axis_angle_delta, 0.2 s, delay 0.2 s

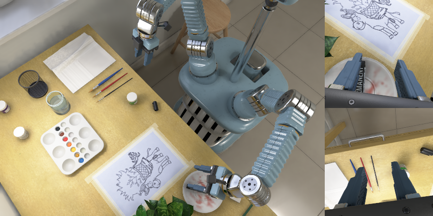R 413 -211 142, 21 0 -98, 0 100 0, 44. L 568 255 71, 31 -65 -69, -89 -45 2, 57. Camera 765 296 1024, -27 -30 -91, -75 66 0

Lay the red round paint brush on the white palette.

right position: 8.2 -4.2 -5.7; rotation: 0.00 -1.00 0.01 12.4
left position: -0.6 -11.0 0.8; rotation: -0.50 -0.06 -0.86 16.3
